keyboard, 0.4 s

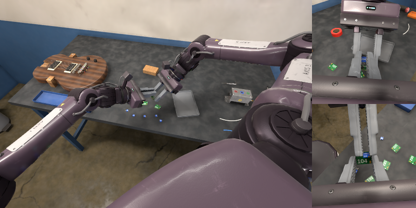R -3 512 439, -65 70 -29, -48 -9 87, 29. L -17 478 434, 78 41 48, 48 10 -87, 9. Camera 1491, 0 79 61, 100 0 0

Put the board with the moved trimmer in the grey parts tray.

R> x28 L> d1 f1 w1 x9
